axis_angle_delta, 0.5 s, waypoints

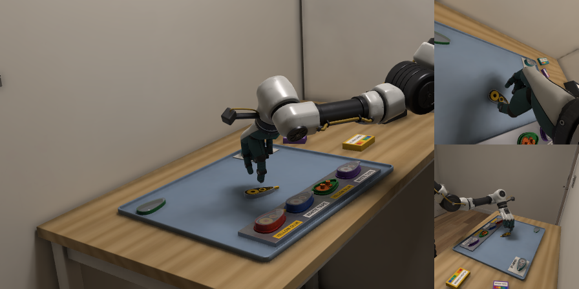R 502 -443 60, 0 0 -100, -16 -99 0, 25, tips 15 19 124, 15 75 125, 6 43 74, -9 40 66, -21 39 59. Base. Camera 1170 617 546, -45 -84 -31, -86 50 -8

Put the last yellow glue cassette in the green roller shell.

position: -0.1 -0.1 -3.6; rotation: 0.43 -0.19 0.88 0.1; gripper: 2.5; thumb: 0.0 0.0 0.0; index: 0.0 0.0 0.0; middle: 0.0 0.0 0.0; ring: 0.0 0.0 0.0; little: -0.1 0.0 -0.1
base: 0.0 0.0 0.0
